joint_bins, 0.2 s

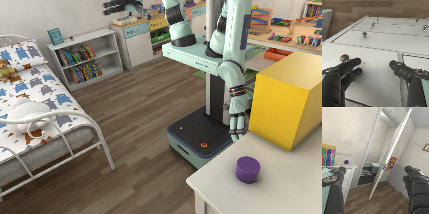R joints -36 12 -16 133 121 50 -104, 562 74 522, 61 79 -7, 77 -57 29, 152, tips 0 -92 177, 15 90 178, -15 90 178. L joints 21 32 -24 124 56 -31 -77, 439 640 88, 20 54 -82, -97 -4 -26, 75, tips 0 49 177, 15 -48 178, -15 -48 178. Torso joints 530. Camera 1004 950 681, -43 -70 -56, -80 59 -12

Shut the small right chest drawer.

128 128 128 128 128 128 128 255 128 128 128 128 128 128 128 128 128 129 128 128 127 127 129 127 127 128 128 128 128 128 128 128 128 128 128
